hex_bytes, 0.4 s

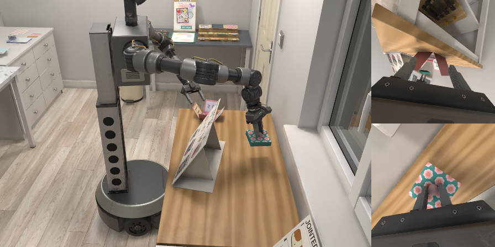R 359 944 1430, 25 95 -18, -62 2 -78, 26. L 76 1063 1980, 41 50 -76, 88 0 48, 80. Camera 1855, 0 53 85, 100 0 0

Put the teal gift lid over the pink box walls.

59044965F7EE7668B1D788008007FF80080080044D
